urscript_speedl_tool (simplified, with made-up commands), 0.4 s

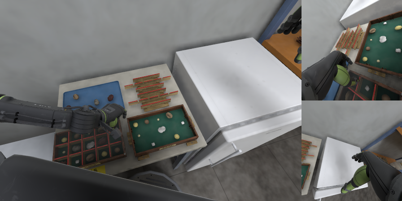R 345 216 316, 0 100 0, 20 0 98, 96, tips 15 -12 123, 21 106 124, 4 106 125, -13 107 122, -28 104 102. L -136 588 278, 2 100 1, -47 2 -88, 31, tips 15 -15 124, 15 -79 126, 7 -43 74, -10 -40 66, -21 -39 60. Base. Head 12 56. Camera 659, 0 83 56, 100 0 0

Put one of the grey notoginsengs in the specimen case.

right: speedl(in_tool([0.000, 0.000, 0.000, 0.00, 0.00, 0.00]), a=5)
right: rq_move(0)
right: set_thumb([0.000, 0.000, 0.000])
right: set_index([0.000, 0.000, 0.000])
right: set_middle([0.000, 0.000, 0.000])
right: set_ring([0.000, 0.000, 0.000])
right: set_little([0.000, 0.000, 0.000])
left: speedl(in_tool([-0.147, 0.000, 0.010, -0.01, -0.01, -0.70]), a=5)
left: rq_move(170)
left: set_thumb([0.000, 0.000, 0.000])
left: set_index([0.000, 0.000, 0.000])
left: set_middle([0.000, 0.000, 0.000])
left: set_ring([0.000, 0.000, 0.000])
left: set_little([0.000, 0.000, 0.000])
set_base([0.000, 0.000, 0.000])
set_head([0.00, 0.00])
